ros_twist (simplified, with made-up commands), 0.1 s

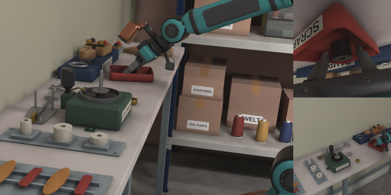R 645 98 27, 67 11 -73, -16 99 0, 56. Camera -197 1373 414, 49 -82 -30, -84 -53 7

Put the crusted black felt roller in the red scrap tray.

twist: {linear: {x: -0.001, y: 0.003, z: 0.027}, angular: {x: 0.00, y: 0.00, z: 0.00}}
gripper: {position: 0.056}
